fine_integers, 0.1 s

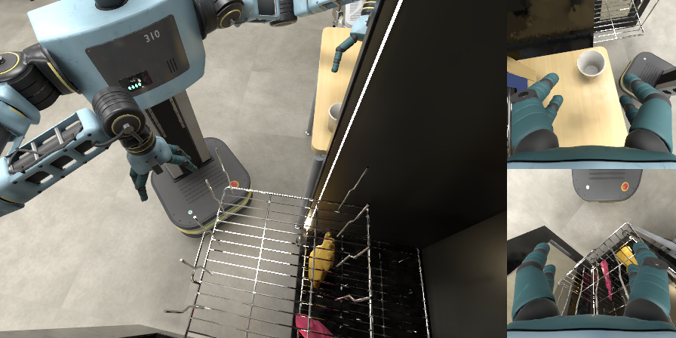R 316 -97 241, 0 0 -100, 0 100 0, 112, tips 19 -66 131, 19 66 131, -19 66 131, -19 -66 131. L 344 483 271, 36 -54 -76, -83 -56 0, 90, tips 19 53 131, 19 -53 131, -19 -53 131, -19 53 131. Camera 696 -61 771, -44 24 -86, 56 83 -6
31603,-9668,24053,-2,-31392,33,11170,1858,-6586,13115,1857,6570,13121,-1857,6570,13121,-1857,-6571,13121,34439,48301,27101,23634,-12655,8716,8997,1858,5277,13089,1857,-5340,13128,-1857,-5286,13121,-1857,5270,13116

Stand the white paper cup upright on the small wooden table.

31617,-9669,24050,7,-31402,11,11170,1858,-6583,13116,1857,6567,13123,-1857,6567,13122,-1857,-6567,13122,34363,48486,27347,23625,-12672,8664,9006,1857,5280,13059,1857,-5332,13135,-1857,-5317,13116,-1857,5370,13104
